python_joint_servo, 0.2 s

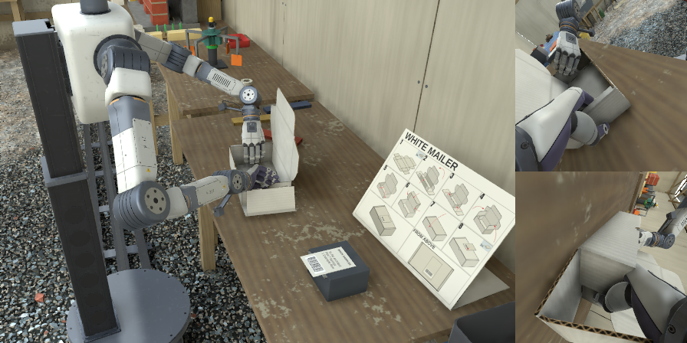R joints -17 48 -22 113 14 -11 -54, 462 -256 43, 86 -21 -47, 19 98 -8, 0, tips 15 37 124, 23 51 126, 4 49 125, -13 47 121, -28 49 109. L joints 59 19 -87 70 102 -57 -74, 489 -9 19, 0 -1 -100, 37 93 -1, 4, tips 15 -34 122, 21 -54 124, 4 -53 123, -12 -57 120, -27 -53 109. Torso joints 762. Base. Camera -138 -1381 883, 37 77 -52, 90 -43 1
right.servo_j([-0.300, 0.835, -0.384, 1.964, 0.249, -0.198, -0.946])
right.gripper.move(0.000)
right.move_thumb(0.015, 0.037, 0.124)
right.move_index(0.023, 0.051, 0.126)
right.move_middle(0.004, 0.049, 0.125)
right.move_ring(-0.013, 0.047, 0.121)
right.move_little(-0.028, 0.049, 0.109)
left.servo_j([1.026, 0.339, -1.525, 1.230, 1.778, -0.997, -1.291])
left.gripper.move(0.004)
left.move_thumb(0.015, -0.034, 0.122)
left.move_index(0.021, -0.054, 0.124)
left.move_middle(0.004, -0.053, 0.123)
left.move_ring(-0.012, -0.057, 0.120)
left.move_little(-0.027, -0.053, 0.109)
torso.move(0.762)
base.move(0.000, 0.000, 0.000)

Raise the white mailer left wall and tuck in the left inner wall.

right.servo_j([-0.298, 0.837, -0.392, 1.943, 0.247, -0.171, -0.952])
right.move_thumb(0.016, 0.060, 0.115)
right.move_index(0.020, 0.040, 0.121)
right.move_middle(0.004, 0.045, 0.123)
right.move_ring(-0.012, 0.044, 0.120)
left.servo_j([1.027, 0.333, -1.525, 1.226, 1.780, -0.999, -1.293])
left.gripper.move(0.000)
left.move_thumb(0.015, -0.058, 0.113)
left.move_index(0.020, -0.034, 0.116)
left.move_middle(0.004, -0.044, 0.120)
left.move_little(-0.027, -0.049, 0.109)
